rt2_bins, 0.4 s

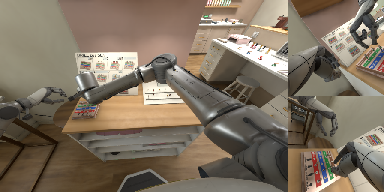R 615 224 66, 6 4 -100, 82 57 7, 3, tips 16 36 134, 17 65 136, 7 47 80, -11 43 71. L 669 382 76, 47 -33 -82, -67 47 -57, 15, tips 16 -35 134, 24 -66 136, 6 -66 135, -11 -67 131. Base. Head -14 45. Camera 134 -16 519, 68 -17 -71, -24 -97 0

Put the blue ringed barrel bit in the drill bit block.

0 124 69 141 129 129 155 246 128 128 128 128 128 128 128 128 128 128 128 128 128 128 128 128 128 128 220 128 128 128 128 128 128 128 128 128 128 128 128 128 128 128 128 128
